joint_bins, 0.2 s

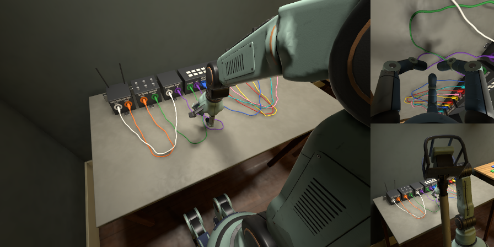R joints 10 -2 124 2 33 5, 390 -69 105, 23 -5 -97, 93 -26 24, 23, tips 0 -20 133, 17 10 132, -17 10 133. Torso joints 166. Base. Camera 48 180 589, 56 -25 -79, -41 -91 0

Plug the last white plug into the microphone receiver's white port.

160 124 134 147 134 88 41 128 128 128 128 128 128 128 128 128 128 128 128 128
